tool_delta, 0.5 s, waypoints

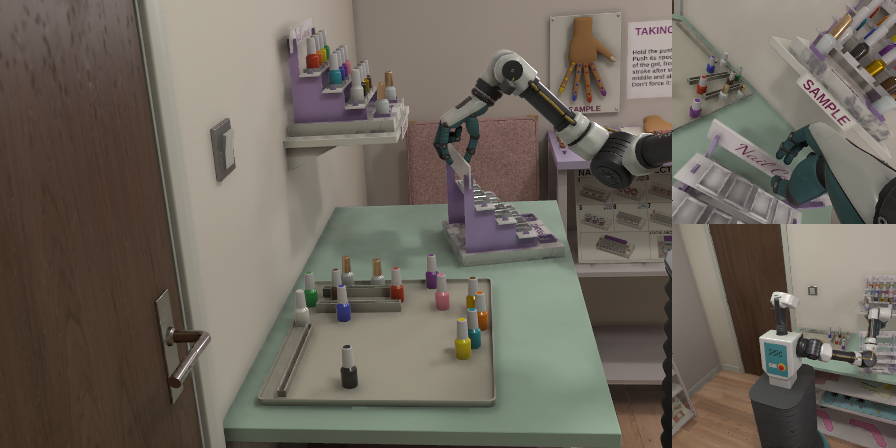R 234 477 1857, -5 100 0, -100 -5 -5, 23, tips 15 28 124, 24 66 125, 6 66 125, -10 41 63, -21 39 59. Base. Camera 691, -3 31 95, 100 8 0

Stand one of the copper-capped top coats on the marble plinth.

R529514461500502510501i500500500m500500500r500499502l500500501 B500500500
